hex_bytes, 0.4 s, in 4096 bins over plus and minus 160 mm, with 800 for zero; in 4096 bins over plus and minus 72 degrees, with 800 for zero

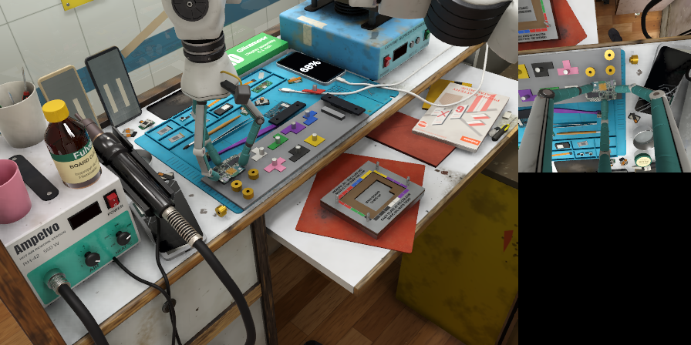R -104 528 642, -1 100 0, -99 -1 -17, 38, tips 0 -33 200, 25 15 200, -13 8 200. Base. Camera 1339, -5 65 76, 100 8 0

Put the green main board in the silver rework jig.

8267517467FF804801DDA8008357F37BB7D97E48457D97E5800800800
